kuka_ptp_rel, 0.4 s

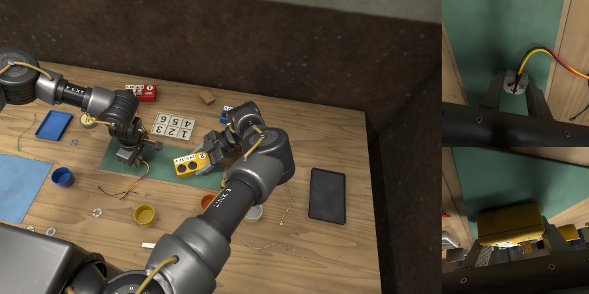R joints 78 26 -119 58 -48 55 10, 527 -190 23, -39 63 -67, -85 -53 0, 65. L joints 86 -6 -117 80 -68 0 -102, 488 10 21, 2 8 -100, -99 15 0, 31. Torso joints 783. Base. Camera 95 -359 898, 50 10 -86, 24 -97 3

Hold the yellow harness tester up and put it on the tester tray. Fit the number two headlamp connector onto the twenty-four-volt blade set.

R: PTP_REL {A1 4.27, A2 4.32, A3 4.21, A4 8.79, A5 -3.36, A6 -4.23, A7 3.87}
R: GRIP(54.9)
L: PTP_REL {A1 4.82, A2 1.18, A3 2.37, A4 5.52, A5 -2.23, A6 1.49, A7 -0.54}
L: GRIP(0.0)
